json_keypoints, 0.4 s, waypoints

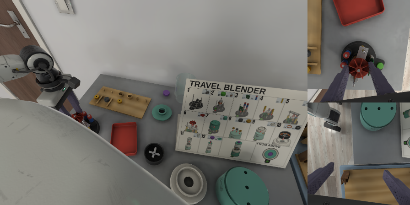R 371 -319 963, 0 0 -100, 98 18 0, 128. L 227 502 875, -1 0 -100, -86 -52 1, 51. Base. Head 36 49. Camera 133 46 1357, 53 39 -75, 59 -81 0
{"right": {"points": [371.4, -318.4, 1083.3, 298.4, -331.9, 963.5, 444.0, -305.3, 963.2]}, "left": {"points": [227.9, 502.5, 995.2, 196.6, 483.9, 875.4, 257.5, 520.5, 874.9]}, "base": [0.0, 0.0, 0.000], "head": [0.630, 0.855]}

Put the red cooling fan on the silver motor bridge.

{"right": {"points": [371.9, -317.9, 1083.4, 298.6, -331.5, 963.8, 444.2, -304.8, 963.1]}, "left": {"points": [226.6, 501.9, 975.6, 200.5, 486.6, 855.6, 253.0, 517.7, 855.6]}, "base": [-0.4, 0.0, 0.000], "head": [0.630, 0.849]}
